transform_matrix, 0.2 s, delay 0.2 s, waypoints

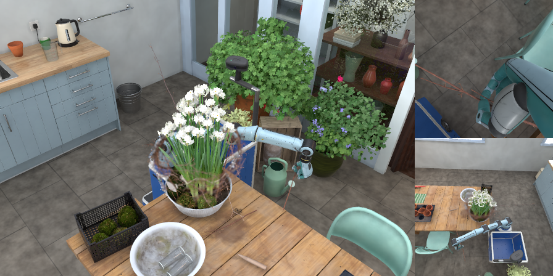R -148 740 808, 9 -64 -76, -28 72 -64, 0, tips 20 46 128, 23 61 130, 8 53 75, -12 51 67, -26 49 61. Camera 1387 1599 2360, -54 -58 -61, -73 69 0
matrix: -0.955 -0.282 0.086 -0.148 -0.270 0.716 -0.644 0.740 0.120 -0.639 -0.760 0.808; gripper: 0.000; thumb: 0.020 0.046 0.128; index: 0.023 0.061 0.130; middle: 0.008 0.053 0.075; ring: -0.012 0.051 0.067; little: -0.026 0.049 0.061

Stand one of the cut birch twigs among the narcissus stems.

matrix: -0.877 -0.335 0.345 -0.102 -0.472 0.466 -0.748 0.678 0.090 -0.819 -0.566 0.809; thumb: 0.024 0.065 0.117; index: 0.027 0.044 0.118; little: -0.025 0.049 0.061
